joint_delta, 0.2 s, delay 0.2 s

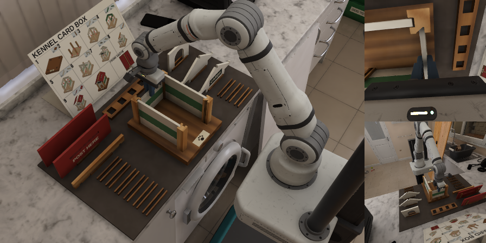R joints -1 34 98 0 48 -85, 617 12 137, 0 0 -100, 100 -7 0, 8. Torso joints 607. Base. Camera 25 716 1213, 32 -49 -81, -84 -54 0

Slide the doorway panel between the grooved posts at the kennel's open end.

R500498501500501500516 B500500500
